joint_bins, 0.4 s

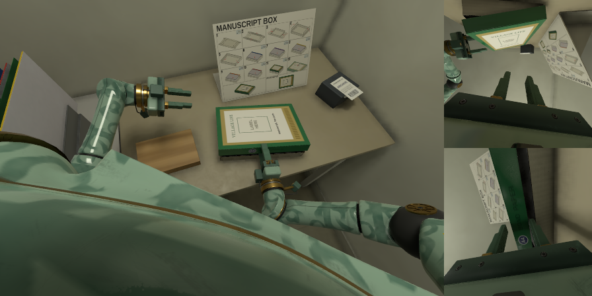R joints 49 14 -125 81 -29 -83 62, 414 11 879, 87 46 -17, -14 -10 -99, 46. L joints -1 21 21 94 120 -93 -63, 427 298 1002, 52 -80 -29, 85 48 22, 32. Torso joints 460. Base. Camera 90 27 1477, 41 18 -89, 41 -91 0

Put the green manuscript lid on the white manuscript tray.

159 149 132 193 177 132 84 14 129 128 128 127 128 128 127 75 128 128 128 128
